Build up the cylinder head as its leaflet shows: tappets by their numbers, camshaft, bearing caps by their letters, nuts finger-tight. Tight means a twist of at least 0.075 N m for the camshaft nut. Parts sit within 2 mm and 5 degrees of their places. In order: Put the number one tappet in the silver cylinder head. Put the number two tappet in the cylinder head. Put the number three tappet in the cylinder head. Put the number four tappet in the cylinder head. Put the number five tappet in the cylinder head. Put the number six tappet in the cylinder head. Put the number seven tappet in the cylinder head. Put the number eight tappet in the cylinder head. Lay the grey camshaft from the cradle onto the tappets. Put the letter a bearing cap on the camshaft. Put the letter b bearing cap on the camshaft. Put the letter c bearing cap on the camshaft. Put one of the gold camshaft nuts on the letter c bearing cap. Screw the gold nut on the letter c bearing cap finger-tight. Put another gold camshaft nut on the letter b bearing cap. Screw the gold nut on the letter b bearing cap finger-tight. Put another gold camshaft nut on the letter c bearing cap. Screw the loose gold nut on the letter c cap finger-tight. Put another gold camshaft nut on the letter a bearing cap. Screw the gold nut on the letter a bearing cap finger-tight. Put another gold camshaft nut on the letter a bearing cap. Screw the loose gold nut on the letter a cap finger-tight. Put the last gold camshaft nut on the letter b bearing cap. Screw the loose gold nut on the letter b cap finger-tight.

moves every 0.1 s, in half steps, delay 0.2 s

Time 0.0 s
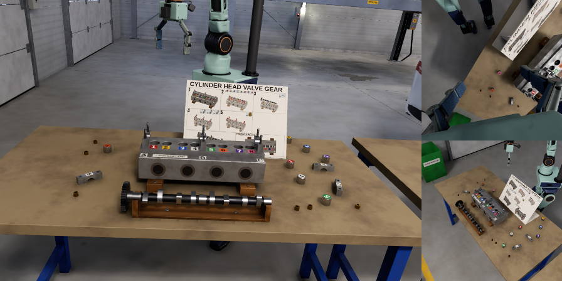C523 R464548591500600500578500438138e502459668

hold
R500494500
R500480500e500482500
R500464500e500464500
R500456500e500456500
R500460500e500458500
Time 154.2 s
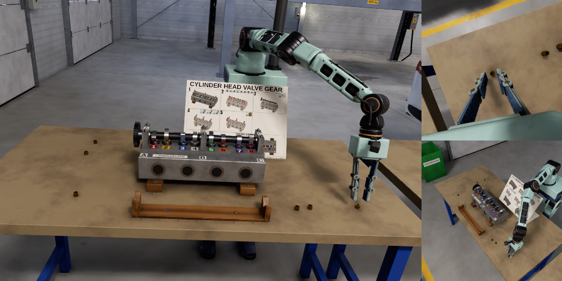C523 R626629477501598479400501499027e574533558

R498526501500506500500
R499524498500506500493
R500518500
R500512500
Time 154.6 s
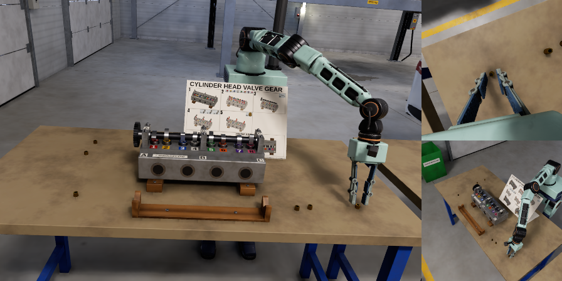C523 R626634478500598479400501503027e576537558

R500506500
hold
hold
R502498499500500500487
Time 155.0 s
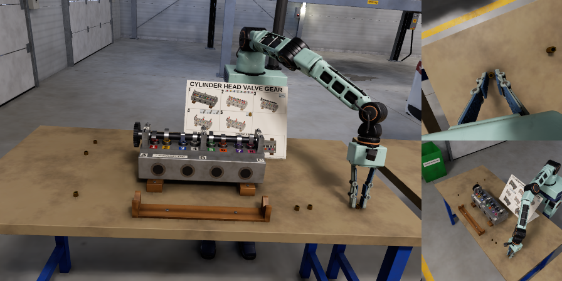C523 R626635478500598479400501503020e576538558

hold
R500500500
hold
hold
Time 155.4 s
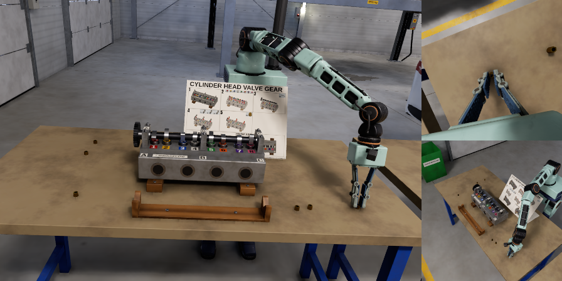C523 R626635478500598479400501503013e576538558

hold
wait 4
R498478501
R495450503500504500500
R475424512500508500500e456428491
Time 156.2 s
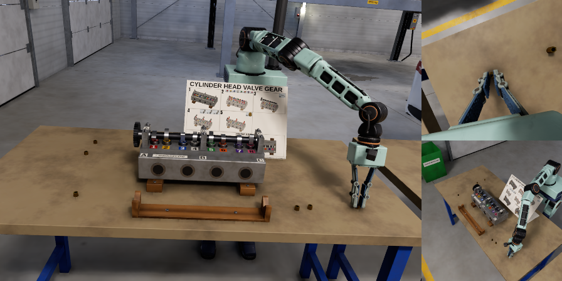C523 R626635478500598479400501503012e575536558

R452418525500512500500
R432422536502512499500
R423428543503514501500
R418436543503514501500
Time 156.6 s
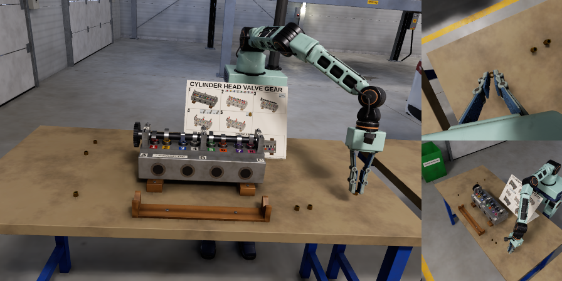C523 R619619481499597478400501509012e562516558

R418440543503514501500
R416440544503514501500
R416440547503514501500e432428539
R416442547503512501500
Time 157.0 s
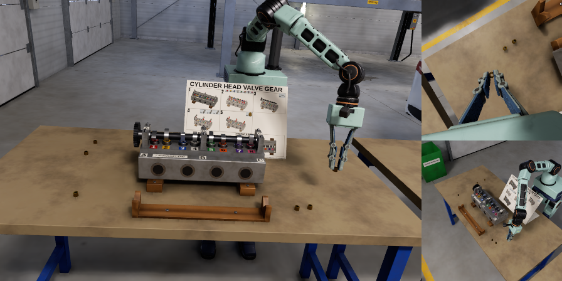C523 R602605490497598478402501519012e547497564

R415442545503512501500
R415442545503514501500
R416444544503514501500
R415446545503514501500
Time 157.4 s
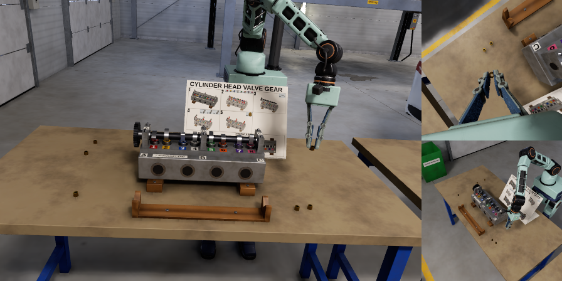C523 R583593500495598479404501528012e534482575

R411450548503514501500
R410462549503514501500
R408476550500514500500e459460564
R418506546500512500500e465476548
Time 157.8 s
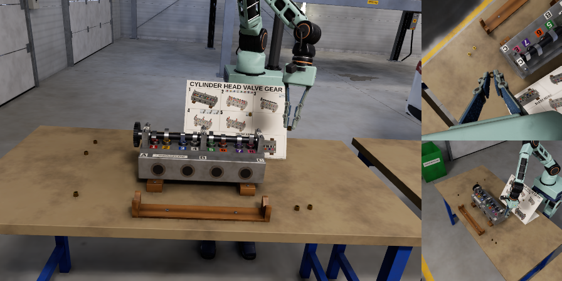C523 R565582510493598480407501538012e525470589

R428532539501512502500
R455540523503508501500
R484530508
R495518503
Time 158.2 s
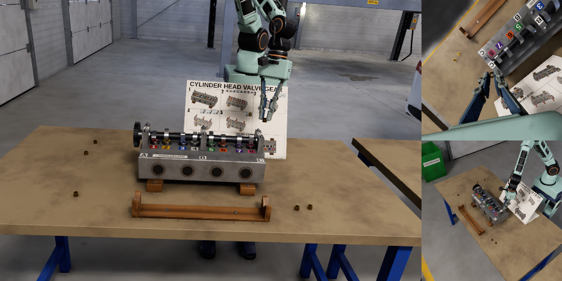C523 R548584519491598481411501546012e519467596

hold
R500500500
hold
hold
